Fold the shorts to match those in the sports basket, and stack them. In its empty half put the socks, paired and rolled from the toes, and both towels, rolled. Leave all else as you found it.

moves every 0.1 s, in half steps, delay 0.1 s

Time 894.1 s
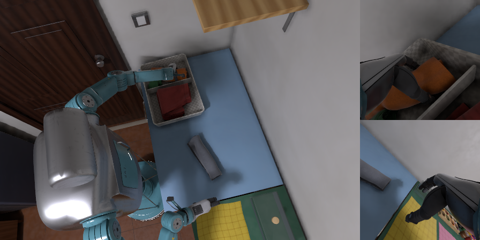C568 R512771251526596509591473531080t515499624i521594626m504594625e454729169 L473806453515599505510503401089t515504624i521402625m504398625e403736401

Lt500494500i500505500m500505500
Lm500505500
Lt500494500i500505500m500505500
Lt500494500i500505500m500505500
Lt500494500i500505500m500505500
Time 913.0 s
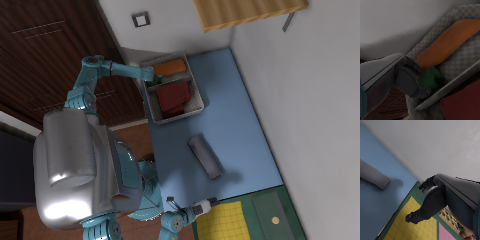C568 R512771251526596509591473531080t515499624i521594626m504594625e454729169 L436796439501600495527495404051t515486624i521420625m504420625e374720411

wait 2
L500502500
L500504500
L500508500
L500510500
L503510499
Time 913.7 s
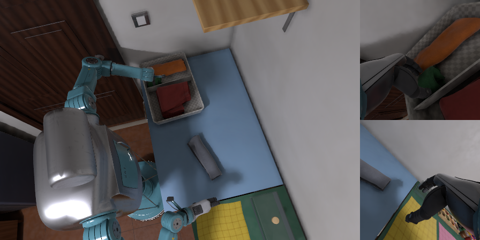C568 R512771251526596509591473531080t515499624i521594626m504594625e454729169 L436797439501600495527495404052t515486624i521420625m504420625e374721411

L503510499
L500510500
L498512499
L498512499
L501512498
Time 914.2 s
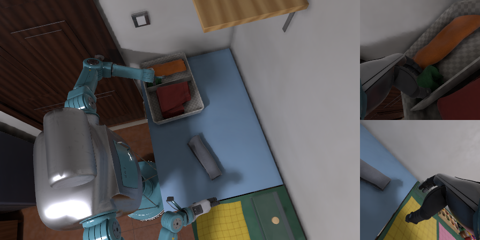C568 R512771251526596509591473531080t515499624i521594626m504594625e454729169 L436800439501600495527495404051t515486624i521420625m504420625e375723410

L501514498t500502500
L501516496
L501514496
L501512496t500503500
L499514497t500504500
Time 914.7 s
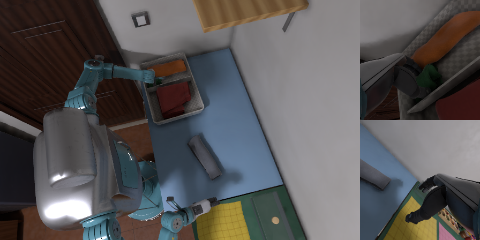C568 R512771251526596509591473531080t515499624i521594626m504594625e454729169 L436803439501600495527495404050t515485624i521420625m504420625e375725409

L501514498
L501512498
L501510496
L500500500500500500500
L501500498m501500500
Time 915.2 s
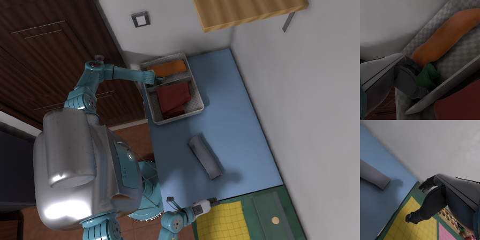C568 R512771251526596509591473531080t515499624i521594626m504594625e454729169 L436804440501600496527495404052t515487624i521420625m504420625e376725409

Lt500503500
Li501500501
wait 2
Lm500499501
L499502496t500495500i500506499m499504500
L499504497
L499504502t500495500m500505500
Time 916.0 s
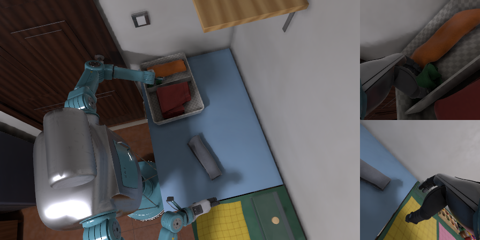C568 R512771251526596509591473531080t515499624i521594626m504594625e454729169 L436804440501600496527495404046t515484624i521423625m504423625e375725409

L499504504t500496500i500505500m500505500
L498502506t500496500m500505500
L498502506t500496500i500504500m500505500
L498504506t500496500i500504500m500505500
L498504506t500496500i500504500m500504500
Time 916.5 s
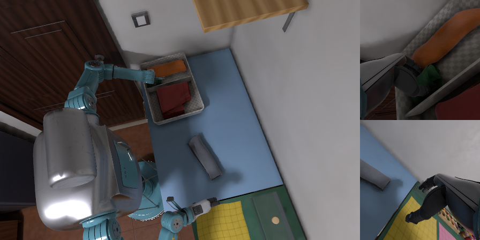C568 R512771251526596509591473531080t515499624i521594626m504594625e454729169 L436804441501600496527495404035t515479624i521429625m504430625e375725409

L499504504t500496500i500504500m500505500
L497504503t500495500i500504500m500504500
L496504505t500495500i500504500m500504500
L498504506t500495500i500504500m500505500
L498504506t500495500i500504500
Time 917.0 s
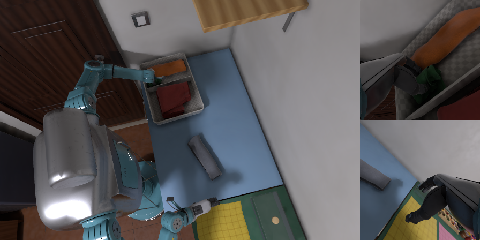C568 R512771251526596509591473531080t515499624i521594626m504594625e454729169 L435804442501600496527495404025t515474625i521434625m504435625e375725409

L499504504t500494499i500504500m500504500
L496504505i500504500m500505500
L496506505t500494499i500504500
L496506505t500495500i500504500m500505500
L499506504i500504500m500505500
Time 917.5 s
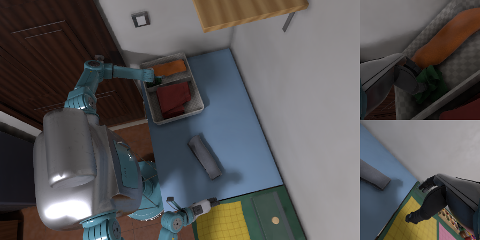C568 R512771251526596509591473531080t515499624i521594626m504594625e454729169 L435804444502600496527495404015t515471625i521440625m504441625e375725409

L499506504t499500500i500505500m500505500
Lt500500499i500505500m500506500
Lt500499499i500506500m500506499
L498506499i500506500m500507499
Li500507499m500507499
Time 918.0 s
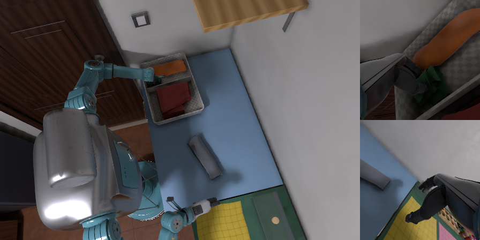C568 R512771251526596509591473531080t515499624i521594626m504594625e454729169 L435804445501600496527495404014t515475625i521445626m504446626e375725409

Li500507498m500507499
Lt500490498i499505498m500503498
Lt501479495i498511496m501505496
Lt502469491i498516493m501508495
Lt503468489i498519491m501510495
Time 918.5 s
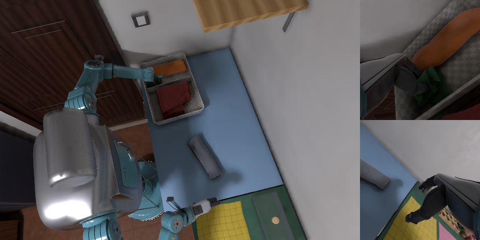C568 R512771251526596509591473531080t515499624i521594626m504594625e454729169 L435805445502600496527495404010t515474625i521448626m504449625e375725409

L501502498
L504498495t503469489
L507494492502500501500i499519491m500510495
L512490489504500501500t503469489
L516490490504500501500m500511494
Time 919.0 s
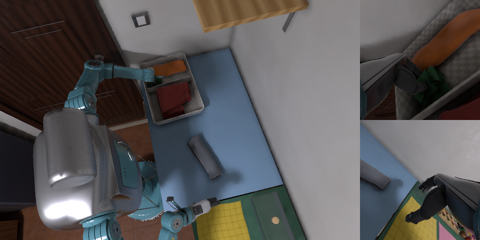C568 R512771251526596509591473531080t515499624i521594626m504594625e454729169 L436804443501600496527496404008t515472625i521449626m504449626e375725409

L518492491i498520491
L520496492502500501500t503469489
L523496495t503468489
L524498497i497521490m503511495
L526498498502500501500
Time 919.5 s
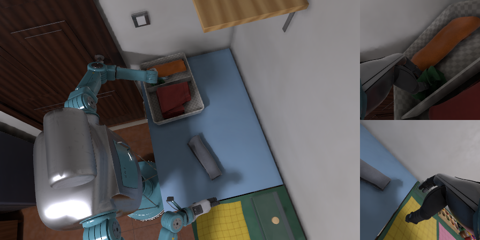C568 R512771251526596509591473531080t515499624i521594626m504594625e454729169 L441802441501600498527498404008t516472625i522449626m502450625e379728408

L524498497
L523500499t502467488m503511494
L522500503
L522502503501500498500
L522502505
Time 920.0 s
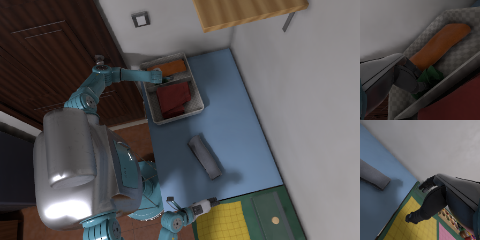C568 R512771251526596509591473531080t515499624i521594626m504594625e454729169 L447802442500600499527499404007t516472625i521449626m502451626e384731406

L522502503501500498500
L522502505503500497500
L522502503
L522502505501500498500
L522504505501500498500
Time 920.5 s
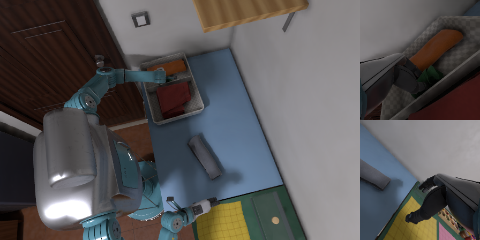C568 R512771251526596509591473531080t515499624i521594626m504594625e454729169 L453802443502600500527499404007t516472625i521449626m502451626e390734405

L522506505501500496500
L522506505
L520506504501500498500
L515504505501500498500
L510502503
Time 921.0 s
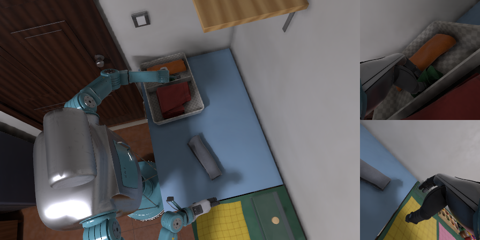C568 R512771251526596509591473531080t515499624i521594626m504594625e454729169 L458804444504600501527499404007t516472625i521449626m502451626e394735403

L504502501
hold
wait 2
L499500502
L501502504504500501500
L500502506506498500500
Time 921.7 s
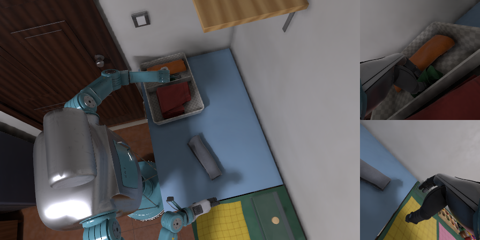C568 R512771251526596509591473531080t515499624i521594626m504594625e454729169 L459804445505600501527500404007t516472625i521449626m502451626e395736403

L499504508508498501500
L496504511510500503500
L498504512510500503500
L499504510510500501500
L497504510510500501500
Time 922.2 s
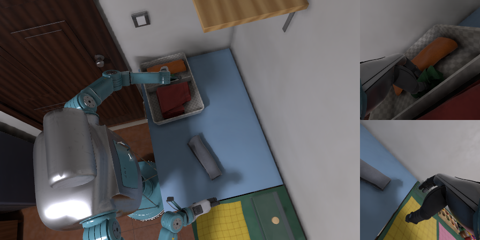C568 R512771251526596509591473531080t515499624i521594626m504594625e454729169 L459804447503600509527507404007t516472625i521448626m502451626e396736402

L497504510510500503500
L496506511508498502500
L496506511506498502500
L496506511506500502500
L501502498500500500500
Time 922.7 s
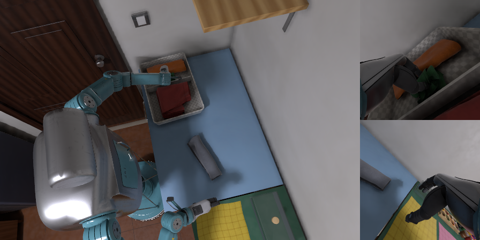C568 R512771251526596509591473531080t515499624i521594626m504594625e454729169 L458804450502599515528514405007t516472625i521448626m502451626e396737402

L500504494
hold
hold
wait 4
L498504499503500503500
L497504501
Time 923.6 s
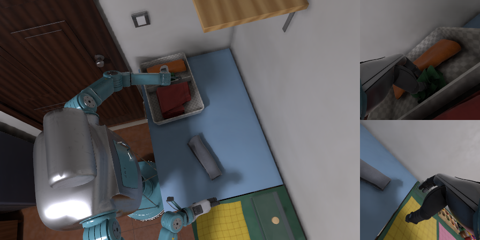C568 R512771251526596509591473531080t515499624i521594626m504594625e454729169 L458804450502599516528515405007t516472625i521448626m502451626e396737401

L496502505503500503500
L495502509503500503500
L494502511505500504500
L496502511506500502500
L496502511506500502500
